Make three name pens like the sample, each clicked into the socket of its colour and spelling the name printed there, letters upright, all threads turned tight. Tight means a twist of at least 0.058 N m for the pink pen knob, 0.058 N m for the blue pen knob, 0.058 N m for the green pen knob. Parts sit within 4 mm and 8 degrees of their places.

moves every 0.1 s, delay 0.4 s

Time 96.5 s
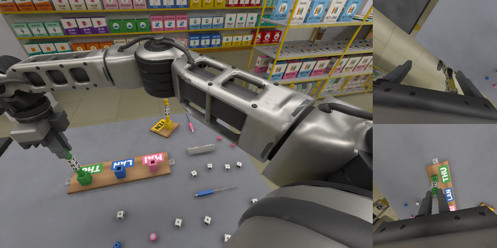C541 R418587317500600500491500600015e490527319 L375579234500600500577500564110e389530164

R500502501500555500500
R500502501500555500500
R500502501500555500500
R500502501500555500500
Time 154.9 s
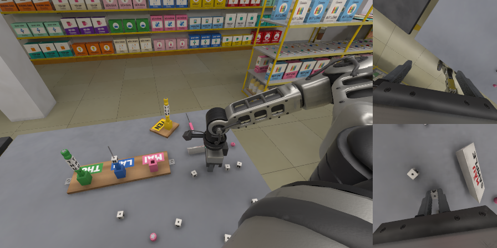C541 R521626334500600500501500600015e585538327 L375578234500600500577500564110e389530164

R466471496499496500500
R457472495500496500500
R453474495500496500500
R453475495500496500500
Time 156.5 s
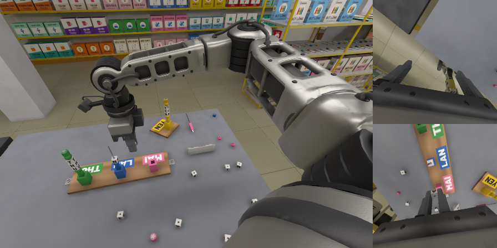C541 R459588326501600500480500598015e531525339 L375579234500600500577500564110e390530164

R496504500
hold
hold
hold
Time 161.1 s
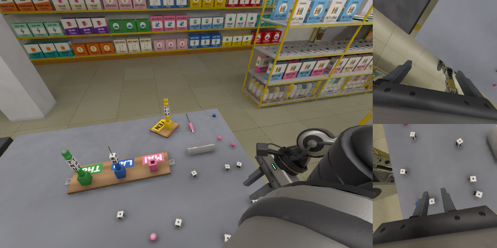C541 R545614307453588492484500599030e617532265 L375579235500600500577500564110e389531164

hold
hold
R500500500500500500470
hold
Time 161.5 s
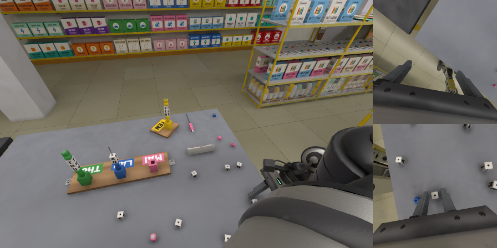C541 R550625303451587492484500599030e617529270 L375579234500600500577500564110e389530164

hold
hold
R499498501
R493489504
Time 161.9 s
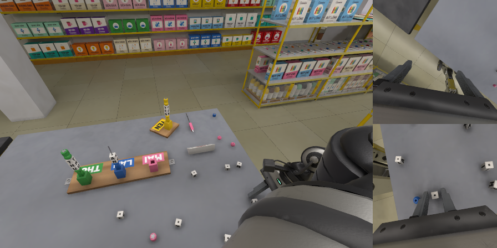C541 R551624303451587492484500599019e617528270 L375578234500600500577500564110e389530164

R485480507500499500500
R473476513
R463477519500499500500e498506529
R457480523e495514539
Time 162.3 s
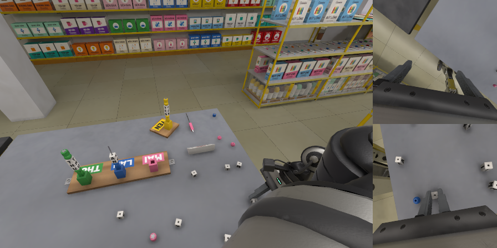C541 R550624303451587492484500599015e617528270 L375578234500600500577500564110e389530164

R456482523500499501500
R456482523
R456483523500499500500
R455483523
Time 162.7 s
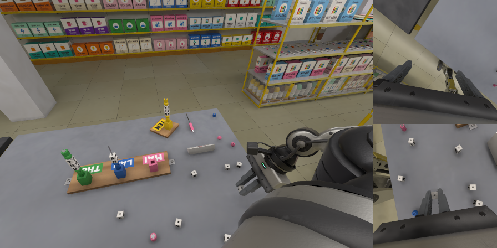C541 R537614309451587491483500599015e616528278 L375578235500600500577500564110e390530164

R455482521500499500500
R454482519
R453482515
R452482510501499501500
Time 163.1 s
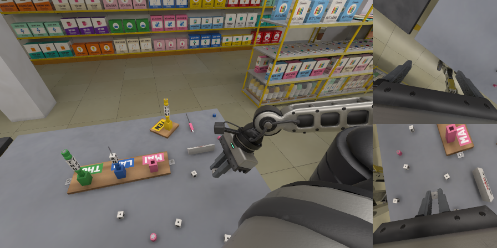C541 R518607319451587490481500598015e610533298 L375579234500600500577500564110e389530164

R451482506
R451483503500499500500
R451483500500499500500e454493531
R450483498500499500500e453489525
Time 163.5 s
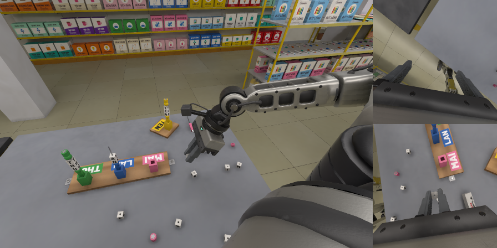C541 R498599326451587490480500598015e596535318 L375579234500600500577500564110e390530164

R450482497500499500500
R451482497500499500500
R451482497500499501500
R452484497
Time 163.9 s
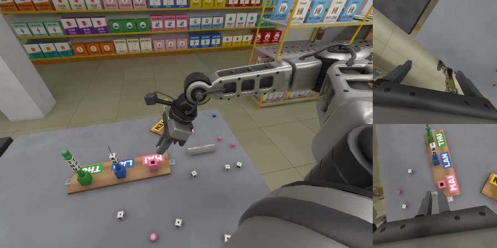C541 R477592326452587489478500598015e577534332 L375579234500600500577500564110e390531164

R455487497500499501500
R467496498
R482504499
R493505500
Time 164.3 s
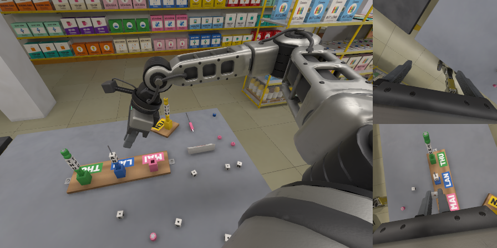C541 R458584325452587488477500597015e556529339 L375578235500600500577500564110e389530164

hold
R500501500
hold
hold
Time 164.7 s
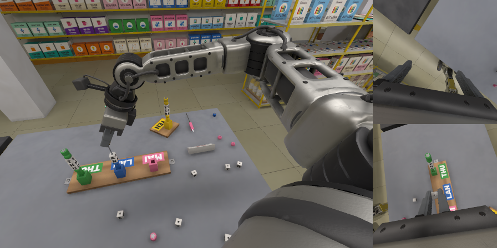C541 R443582323452587488476500597015e542528341 L375578234500600500577500564110e390530164

R500504500
R500509500
R500516500
R500521500
R500522500
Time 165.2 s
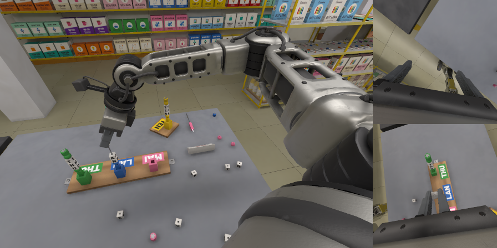C541 R443583323451586488476500597015e541528341 L375578234500600500577500564110e389530164

R501519500
R500510500
R500503500
hold
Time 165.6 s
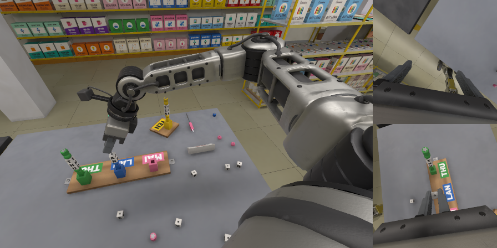C541 R443590323451587488476500597015e541531341 L375578234500600500577500564110e389530164

hold
R500500500500499499516
hold
R500500501500500500500
hold
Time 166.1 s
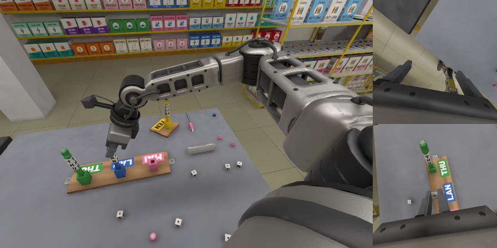C541 R443594323451586488476500597015e540533341 L375578234500600500577500564110e389530164

R508498501e509496500
R521494502e522494500
R535494502500499501500e537496498
R547500500500498502500e550501494
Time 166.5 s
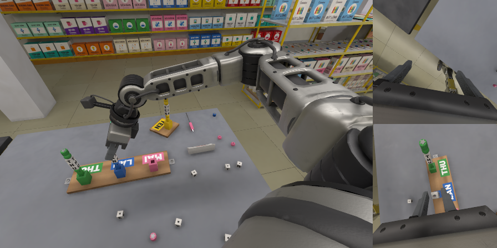C541 R443594323452587488475500597031e540533341 L375578234500600500577500564110e390530164

R553506499500497502500e556504490
R554510497499497502500
R553511496499497502500
R553513496499497502500
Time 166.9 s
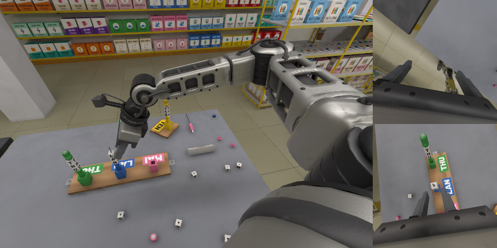C541 R449593324452587488476500597031e549533340 L375579234500600500577500564110e390530164

R553513496499497502500
R553513495499497502500
R553513492499497502500
R552513488499496502500
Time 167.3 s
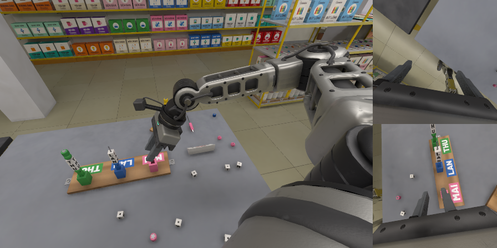C541 R471595324449585485472500596031e573535334 L375579234500600500577500564110e390530164

R550513484499496502500
R549513479499497502500e532494454
R547513474499497502500e528495451
R545512472499497502500e523493450
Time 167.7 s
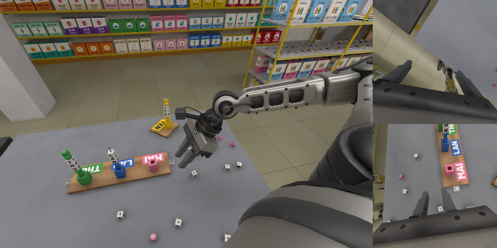C541 R497602322446583482468500595031e595535319 L375579234500600500577500564110e389530164

R545512470499496502500e518491450
R545513469499496501500e515490449
R544513470499497502500
R544513470499497502500
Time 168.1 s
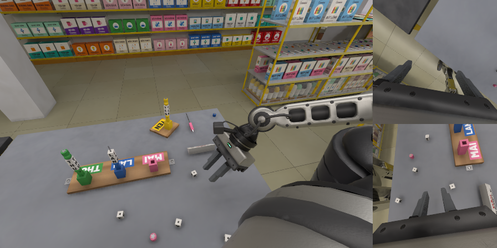C541 R516606315445581479464500593031e609533299 L375578234500600500577500564110e390530164

R541516472499497502500
R534519476499497501500e500494480
R523521484e499498499
R511521493500498500500
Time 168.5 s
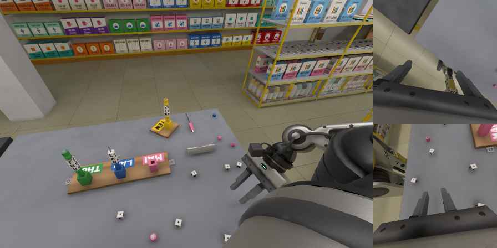C541 R538613301443578475459500591031e616529278 L375579235500600500577500564110e389530164

R503516499
hold
hold
hold
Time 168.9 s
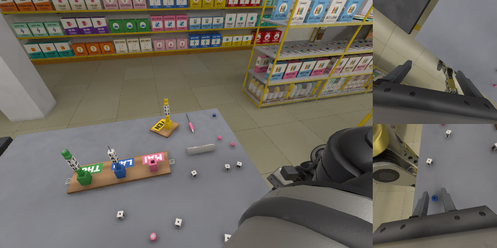C541 R552620291442577472457500590031e617526268 L375578234500600500577500564110e389530164

hold
R500500500500500500469
hold
hold
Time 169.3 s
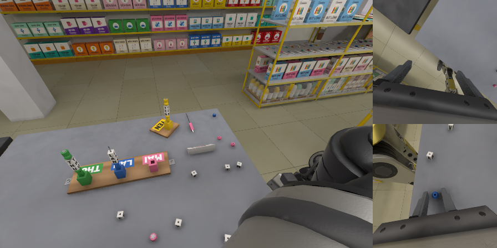C541 R553624291442577471455500590031e617528270 L375579234500600500577500564110e390530164

hold
R496494502
R489484504
R477477507
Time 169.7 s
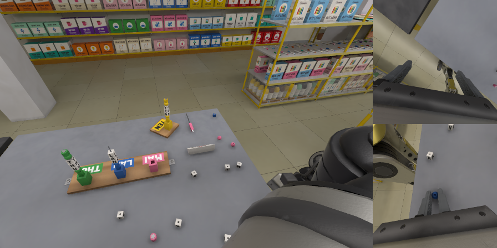C541 R553624291442577471455500589016e617528270 L375579234500600500577500564110e390530164

R464476511
R455479514
R452481515e495507537
R452482515e492510540
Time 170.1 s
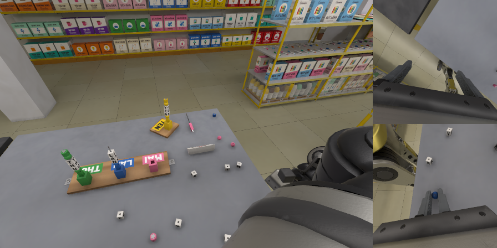C541 R550620292443577471456500590016e616527270 L375579234500600500577500564110e389530164

R452482515e489513542
R452482515
R451482516
R451483516
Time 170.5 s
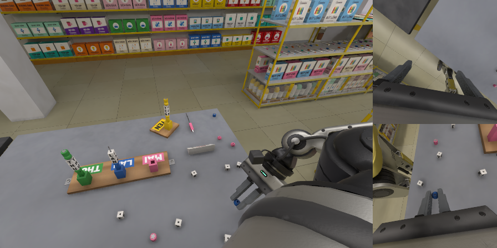C541 R531611297443577471455500589016e615526283 L375579234500600500577500564110e390530164

R452483516
R452483515
R452482515
R452482515
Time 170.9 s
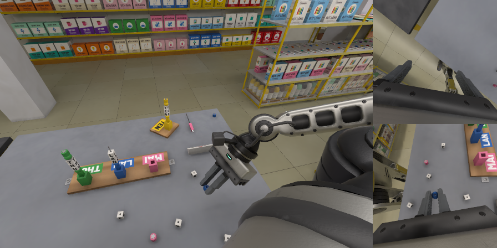C541 R510603304443577471455500589016e608532302 L375579234500600500577500564110e389530164

R452482515
R452483515
R452483516e455496526
R452483516e454494522
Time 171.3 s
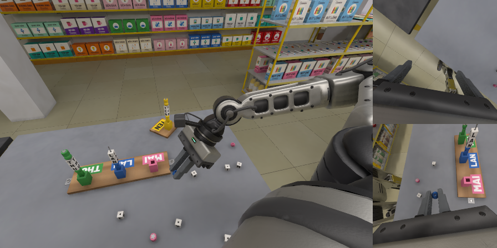C541 R489596310443577471455500589016e593536321 L375579234500600500577500564110e390530164

R452482515e455493518
R453483515e455494514
R454484515
R462490512
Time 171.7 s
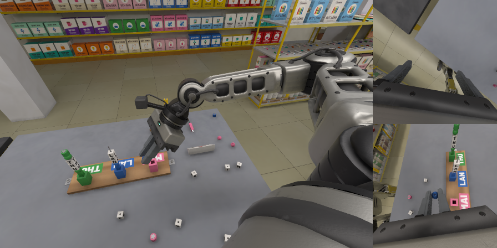C541 R471589315443577471455500589016e573536334 L375579234500600500577500564110e389530164

R476501508
R488506504
hold
hold
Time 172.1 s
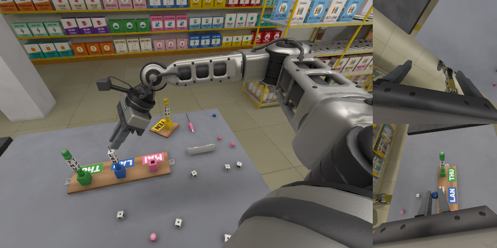C541 R450582321443577471455500589016e554534340 L375578234500600500577500564110e390530164

hold
hold
R500504500
R500508500
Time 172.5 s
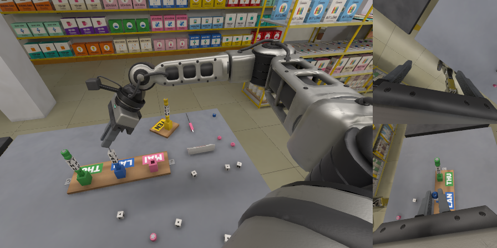C541 R443583323442577471455500590016e547534341 L375579234500600500577500564110e390530164

R500511500
R500512500
R500513500
R500512500
R500507500
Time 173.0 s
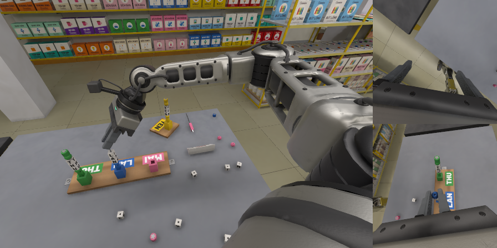C541 R443585323442577471455500589016e547535341 L375579234500600500577500564110e390530164

hold
R500500500
hold
R500500500500500500513
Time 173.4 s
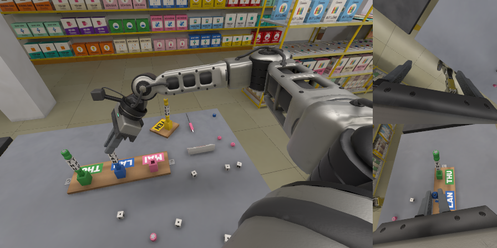C541 R443590323442577471455500590016e546537340 L375579234500600500577500564110e390530164

hold
hold
hold
R502500502
R510497509501497497500
